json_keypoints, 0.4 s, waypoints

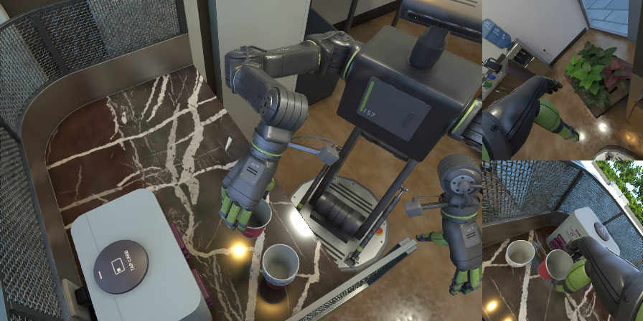R 583 -72 1190, -1 -1 -100, 100 9 -1, 63, tips 15 11 125, 21 90 126, 4 89 125, -13 85 122, -27 82 111. L 380 276 1083, -1 -1 -100, -47 -88 2, 96, tips 15 13 123, 21 -106 124, 4 -106 125, -12 -107 121, -28 -104 102. Base. Camera 819 108 1822, -41 -36 -84, -66 75 -1
{"right": {"points": [584.1, -70.8, 1309.6, 541.7, -75.6, 1190.1, 624.1, -68.3, 1189.2], "thumb": [14.7, 11.4, 124.7], "index": [21.1, 89.6, 125.7], "middle": [4.1, 88.5, 125.4], "ring": [-12.5, 84.7, 121.6], "little": [-26.6, 82.4, 111.0]}, "left": {"points": [380.8, 277.9, 1203.4, 352.4, 225.1, 1084.4, 406.9, 327.5, 1082.5], "thumb": [14.9, 12.6, 122.8], "index": [21.5, -106.2, 124.0], "middle": [4.1, -106.4, 125.1], "ring": [-12.2, -106.6, 121.4], "little": [-27.8, -104.4, 102.1]}, "base": [0.0, 0.0, 0.000]}

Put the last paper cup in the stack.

{"right": {"points": [594.1, 12.8, 1308.6, 560.8, 6.1, 1188.7, 626.8, 18.6, 1188.5], "thumb": [14.7, 17.3, 124.2], "index": [21.2, 85.6, 126.0], "middle": [4.1, 88.0, 125.4], "ring": [-13.0, 84.1, 121.6], "little": [-27.6, 86.0, 108.8]}, "left": {"points": [380.9, 278.7, 1203.2, 352.6, 225.7, 1084.2, 407.0, 328.1, 1082.2], "thumb": [15.0, 13.2, 123.1], "index": [21.4, -106.3, 123.9], "middle": [4.1, -106.6, 124.9], "ring": [-12.1, -106.1, 121.8], "little": [-27.8, -104.3, 102.2]}, "base": [0.1, 0.0, 0.000]}
